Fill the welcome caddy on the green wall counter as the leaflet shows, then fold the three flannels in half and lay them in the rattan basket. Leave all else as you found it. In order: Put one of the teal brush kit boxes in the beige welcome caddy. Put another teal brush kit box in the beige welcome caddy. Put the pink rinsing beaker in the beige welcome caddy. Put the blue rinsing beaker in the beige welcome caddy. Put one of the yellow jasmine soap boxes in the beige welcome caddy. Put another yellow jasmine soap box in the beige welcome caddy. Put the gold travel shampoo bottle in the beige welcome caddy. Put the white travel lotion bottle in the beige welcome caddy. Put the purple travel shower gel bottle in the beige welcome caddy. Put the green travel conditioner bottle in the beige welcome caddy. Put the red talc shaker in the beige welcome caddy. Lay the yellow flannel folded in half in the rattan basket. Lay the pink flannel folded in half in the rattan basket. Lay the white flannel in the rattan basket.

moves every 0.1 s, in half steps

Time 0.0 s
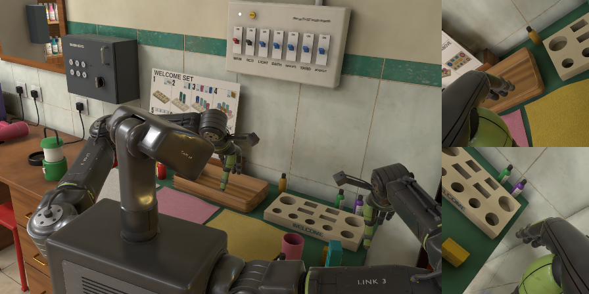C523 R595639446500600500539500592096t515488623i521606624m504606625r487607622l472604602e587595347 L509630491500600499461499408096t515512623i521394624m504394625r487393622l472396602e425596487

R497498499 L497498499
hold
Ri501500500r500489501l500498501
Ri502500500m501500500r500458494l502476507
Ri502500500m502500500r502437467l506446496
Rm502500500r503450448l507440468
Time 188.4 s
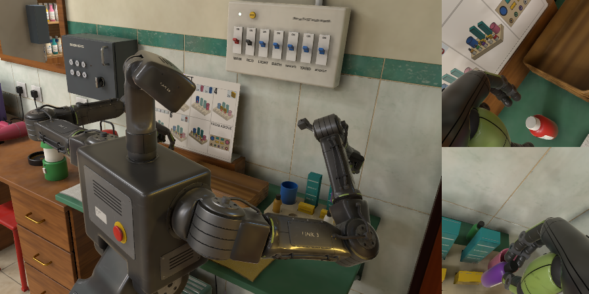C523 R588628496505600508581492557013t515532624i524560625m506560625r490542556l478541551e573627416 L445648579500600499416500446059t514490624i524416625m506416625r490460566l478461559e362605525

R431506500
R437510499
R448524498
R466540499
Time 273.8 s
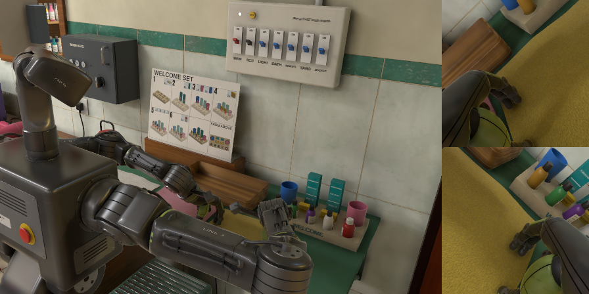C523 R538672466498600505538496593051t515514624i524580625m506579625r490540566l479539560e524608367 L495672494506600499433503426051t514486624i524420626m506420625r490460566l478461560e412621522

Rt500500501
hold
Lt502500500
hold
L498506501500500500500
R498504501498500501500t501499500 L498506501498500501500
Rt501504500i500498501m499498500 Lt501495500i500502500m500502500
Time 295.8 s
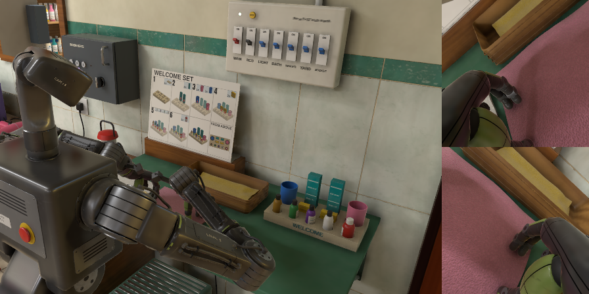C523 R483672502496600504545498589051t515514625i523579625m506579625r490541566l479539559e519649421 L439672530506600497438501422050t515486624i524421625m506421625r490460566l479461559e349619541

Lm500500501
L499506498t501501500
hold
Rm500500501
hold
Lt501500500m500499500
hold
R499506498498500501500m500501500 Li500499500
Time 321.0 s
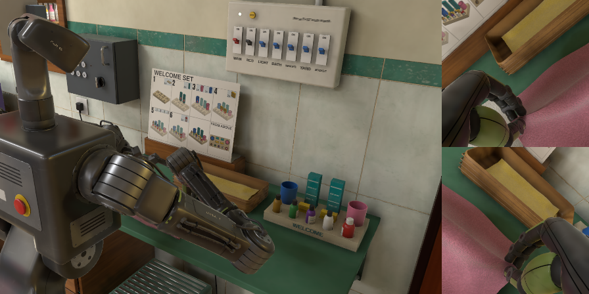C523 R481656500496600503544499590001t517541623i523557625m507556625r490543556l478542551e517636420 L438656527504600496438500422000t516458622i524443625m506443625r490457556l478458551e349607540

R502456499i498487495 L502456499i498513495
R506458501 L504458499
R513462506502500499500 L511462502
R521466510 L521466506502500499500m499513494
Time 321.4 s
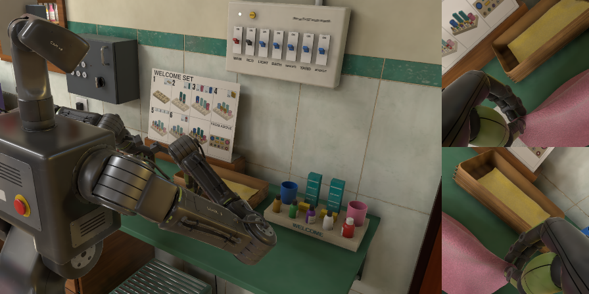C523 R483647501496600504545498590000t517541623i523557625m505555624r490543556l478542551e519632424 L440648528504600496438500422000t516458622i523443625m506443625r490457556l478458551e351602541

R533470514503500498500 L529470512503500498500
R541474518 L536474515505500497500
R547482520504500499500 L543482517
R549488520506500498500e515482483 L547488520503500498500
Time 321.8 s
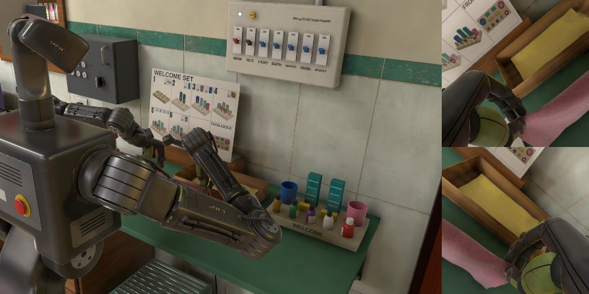C523 R492643505497600506544496590000t517541623i523557625m505555624r490543556l478542551e521629423 L449643532506600499438503422000t515458622i523443625m506443625r490457556l478458551e357600542

R549492520505500497500 L549492520505500497500
R550494522505500497500 L549494520505500497500
R549496523505500497500 L549496523505500497500e542494498
R545496525505500497500 L545496525505500497500
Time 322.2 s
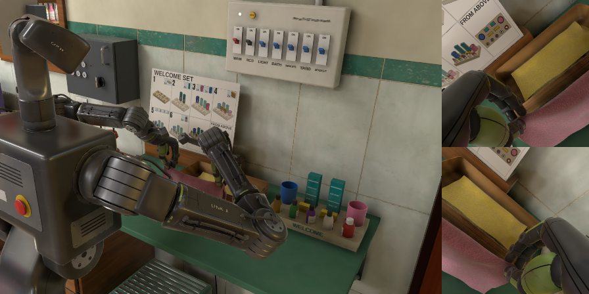C523 R504642511499600509544492589000t517541623i523557625m505555624r490543556l478542551e523626420 L460643537508600502438507422000t515458622i523443625m506443625r490457556l478458551e366599542

R540496528505500497500 L539498530505500497500
R535498535507500496500 L535498535507500496500
R531498539507500496500 L531498539507500496500
R528500539507500496500 L526500540507500496500
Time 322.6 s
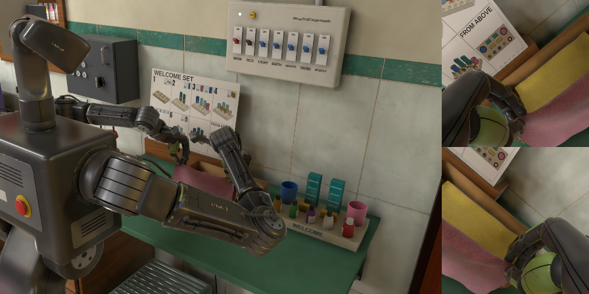C523 R512642519502599513544488589000t517541623i523557625m505555624r490543556l478542551e523626422 L468643546510599506438511422000t515458622i523442625m506443625r490457556l478458551e372600541

R525502538508500494500 L525502538508500494500
R523506538508500494500 L524506537508500494500
R522508536508502494500 L523510535508500494500e512506497
R519512533510502493500 L519514533509500492500t503478490e508508497
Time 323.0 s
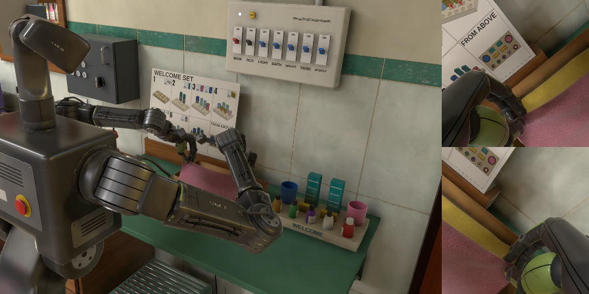C523 R518644528506598519544481588000t517541623i523557625m505555624r490543556l478542551e522626426 L474645554514598512439518423000t515458622i523442625m506443625r490457556l478458551e375601541

R518514531510500493500 L518514531509500492500
R517516529510500493500 L517516529510500493500i498514494
R519516528510500493500 L517516529510500493500
R515520526510500493500 L516518528510500493500t503478490
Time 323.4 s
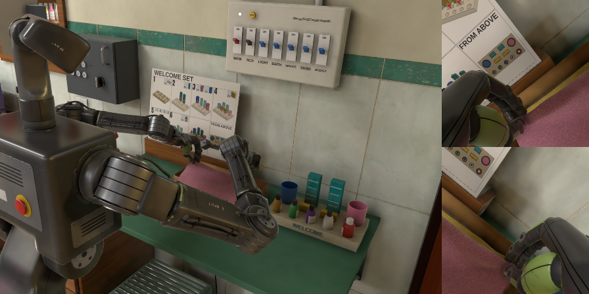C523 R522648535510596525542473586000t517541623i523557625m505555624r490543556l478542551e520629428 L479649561518597519439526425000t516458622i524443625m506443625r490457556l478458551e377604540

R514520524508500494500 L514520524508500494500
R513522523508500494500 L512522521508500494500
R512524521508500494500 L512524521508500494500
R510524519508500497500 L512524521508500494500
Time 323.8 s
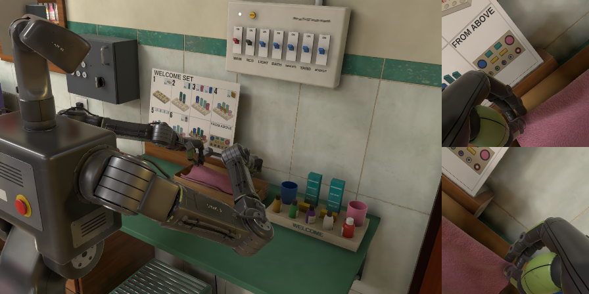C523 R525654540513594531541467585000t517542622i523557625m505555624r490543556l478542551e517632429 L482654567522594524440533427000t516458622i524442625m506443625r490457556l478458551e379608539

R512522518507500496500 L510524519507500496500m500514493
R511522517507500496500 L509524518507500496500
R508522516505500497500 L507522514e513508494
R507522514503500498500 L506522513503498498500
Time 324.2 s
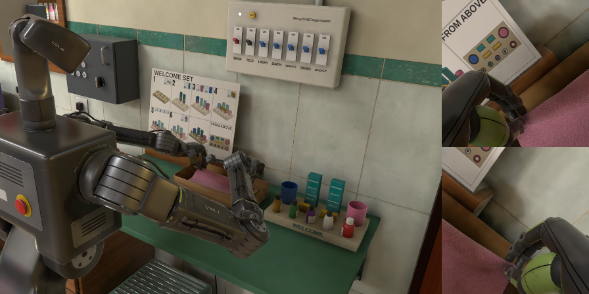C523 R528659545515593534540462583000t517542622i523557625m505555624r490543556l478542551e515634431 L485660571524593528441537428000t516458622i524442625m508443626r490457556l478458551e381612537

R506522513503500498500 L507520514
R507522510503500498500 L507522510503500498500
R505518511503500498500 L505518511
R504516509 L504516509t502478490
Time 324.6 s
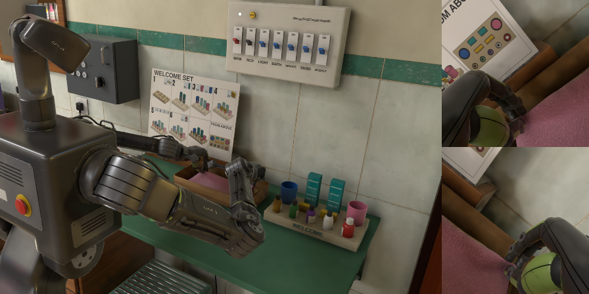C523 R530664547516592536540460583000t517542622i523557625m505555624r490543556l478542551e513636432 L486665574525592530442539428000t516458622i524442625m508443626r490457556l478458551e384614536

R504512507502500499500e497498509 L503512508501500497500
R501506504502500499500e499498506 L501508504
R500502500e499500506 L498502501502500499500i497515494
Re498500504
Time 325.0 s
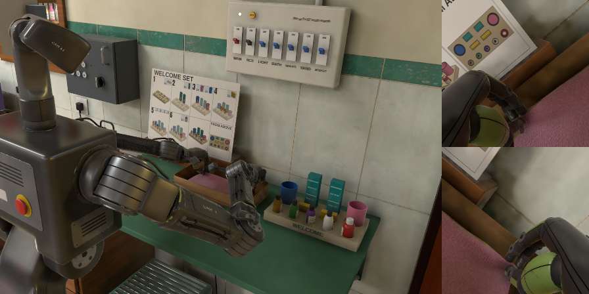C523 R530666548517591537539460583000t517542622i523557625m505555624r490543556l478542551e513636433 L487667575526592530442540429000t517458623i524442626m508442626r490457556l478458551e384616535

L499498498
hold
R498496501
R499492503503500498500 L498492501503500498500
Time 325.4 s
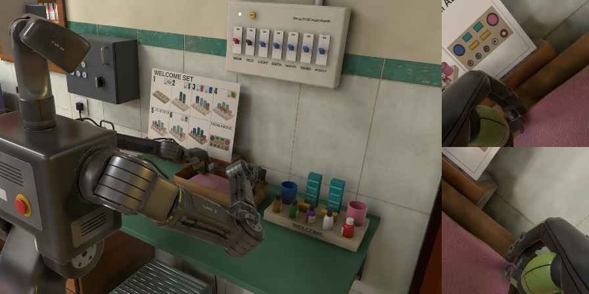C523 R531666549517591537539459582000t517542622i523557625m505555624r490543556l478542551e513636433 L487667575526592530442540429000t517457623i524442626m508442626r490457556l478458551e385616535

R501488504507500496500 L501488504507500496500
R502486506510500493500 L503486508510500493500
R503486508512500492500 L504486507512500492500
R504488507510500493500 L504486507510500493500t502478489
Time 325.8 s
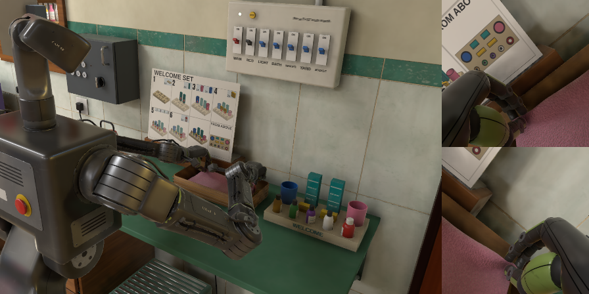C523 R532664551521588543537452579000t517542622i523558625m505555624r490543556l478542551e512637433 L488664577530588537444548432000t517457622i525442626m508442626r490457556l478458551e384617534

R503488505508500494500 L502488506508500494500
L499492503
hold
hold
R496496498t501522490 L497496495t502478490
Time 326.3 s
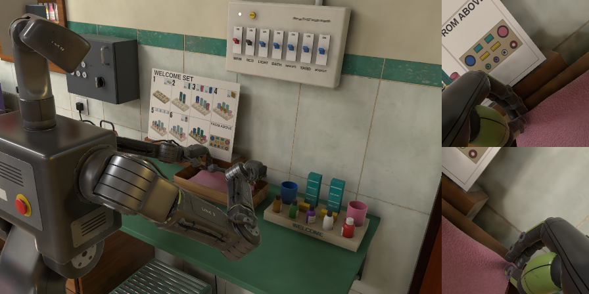C523 R532662551523586546536449578000t517542622i523558625m505555624r490543556l478542551e511638433 L489663578531586539445550433000t517457622i525442626m508442626r490457556l478458551e384618534

R497494495t500514494i499491496m500494496r500500502l501499501 L496494493t501486494i497510496m498510495r500501502l500501501
R496488493t499500500i500499499m501502500r500499504l501498505 L495490496t499501500i498502499m498501498r500501504l500501503
R496482493t498490502i500505500m501507501r500499506 L495482496t499510502i499497500m499496500r500501506l501503506
R496472493t498484502i500508500m501511501r500499504 L494472494498500501500t499516502i500492500m500491500r500501505l501502507
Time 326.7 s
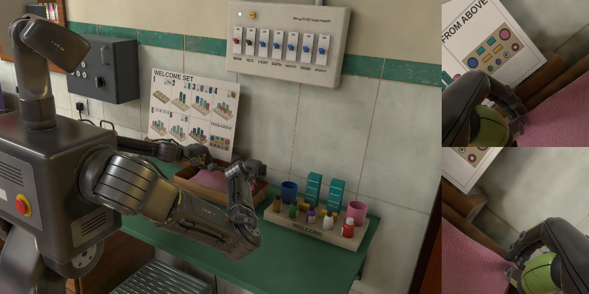C523 R532661550523586546537449578004t517540623i523559625m506558625r490541560l479540555e512638432 L488661577532586539445550433004t516460623i523441625m506441625r490459560l478460554e383617535

R493466493497500502500t498486502m500508501l500500502 L493466493497500502500i501493500m500493500r500500502
R490470492495500503500t499487500i500510500m500510500r500500502l500500502 L489468491497500502500t500513501i501489500m500490500r500500502e495476511
R485474491495500503500t500493500i500506500 L485476491495500503500t500507500i500493500r500500502
R477474487492500506500m500504500r500500502l500500502 L476474489491500504500
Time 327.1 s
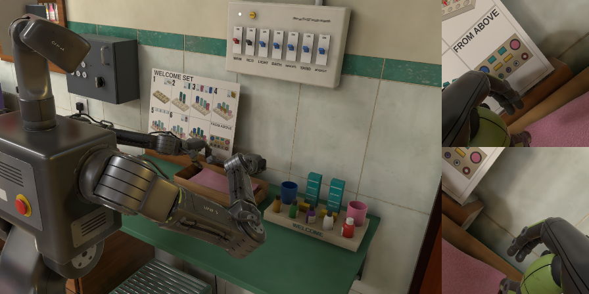C523 R530655549521588543538452579033t515523624i523570625m506570625r490541563l478540558e514635432 L486655575530588537444547432032t515477625i524430625m506430625r490459564l478461559e381612537

R470470484490500507500r500500502 L468472485489500505500m500499500r500500502
R478480488 L476478489493500504500
Rr500499501l501499501 Lr500501501
R497498499498500501500r500499501
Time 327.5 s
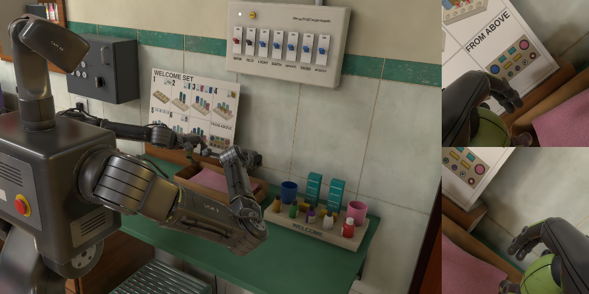C523 R526651546519590539539456581035t515522624i523571625m506571625r490541565l478540559e515634432 L482652573527591532443542429034t515478624i524429626m506428625r490459566l478461559e377609539

hold
hold
R471490493497500502500 L471490493495500503500
R443484487491500504500 L441484486491500504500
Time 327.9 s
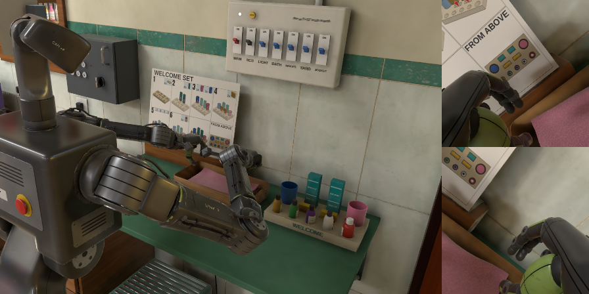C523 R524651546517591538540458582035t515522624i523571625m506571625r490540566l479539560e515633433 L480651573526591531443540429035t515478624i524429626m506429625r490460566l478461559e376609539

R424486486489500505500e493498519 L422486487489500505500e435480514
R419492486490500507500e490500521 L418494489490500507500e433480511
R418496489490500507500 L418498489490500507500e430484506
R418498489490500507500 L419498486490500507500
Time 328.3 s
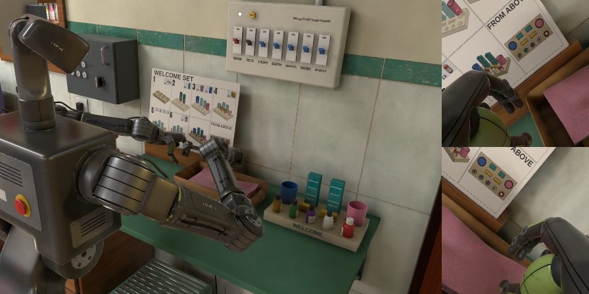C523 R507649543513594531541467585035t515522624i523571625m506571625r490540566l479539560e512634436 L463650570523594524441533426035t515478624i524429626m506429625r490460566l478461559e360605541

R420498488490500507500 L419498486490500507500
R420498488489500505500 L420498488490500507500
R418498489490500507500 L418498489490500507500
R418496489490500507500 L418498489490500507500
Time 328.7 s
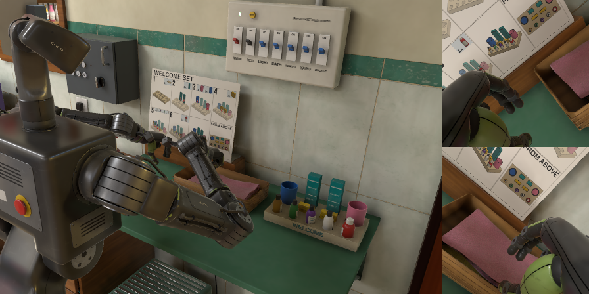C523 R489649541509597524543475587035t515522624i523571625m506571625r490540566l479539560e507636443 L445650567518597517440525424035t515478624i524429626m506429625r490460566l478461559e344602540

R420500488490500507500 L420500488490502507500e431480483
R421502490492500506500 L423502489490502507500e435478481
R421508493492500506500 L422508494492500506500
R422514494493500504500 L423514496492500506500
